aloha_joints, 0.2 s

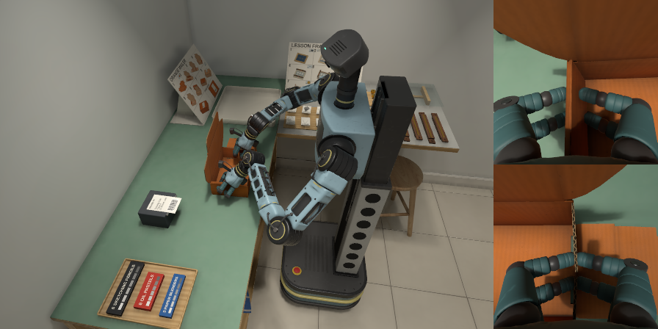R joints 42 40 -63 121 29 -89 155, 471 -119 25, 49 1 -87, 3 -100 0, 0, tips 19 -6 107, 19 6 107, -19 6 107, -19 -7 107. L joints 32 31 -57 118 7 -92 147, 496 114 28, 63 9 -77, 1 -99 -11, 9, tips 18 11 107, 19 -15 108, -19 -12 108, -19 18 107. Torso joints 626. Base. Camera 212 992 1027, 14 -72 -68, -99 -16 -3
[0.556, 0.541, -0.990, 2.066, 0.122, -1.614, 2.571, 0.08, 0.018, 0.011, 0.107, 0.019, -0.015, 0.108, -0.019, -0.012, 0.108, -0.019, 0.018, 0.107, 0.731, 0.702, -1.095, 2.119, 0.503, -1.552, 2.706, 0.00, 0.019, -0.006, 0.107, 0.019, 0.006, 0.107, -0.019, 0.006, 0.107, -0.019, -0.007, 0.107, 0.626, 0.000, 0.000, 0.000]

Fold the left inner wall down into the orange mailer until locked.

[0.546, 0.542, -0.998, 2.054, 0.111, -1.595, 2.576, 0.07, 0.018, 0.009, 0.107, 0.019, -0.015, 0.109, -0.019, -0.011, 0.107, -0.019, 0.017, 0.107, 0.729, 0.705, -1.095, 2.121, 0.499, -1.549, 2.706, 0.00, 0.019, 0.005, 0.097, 0.019, -0.010, 0.091, -0.019, -0.009, 0.095, -0.019, 0.008, 0.094, 0.625, 0.000, 0.000, 0.000]
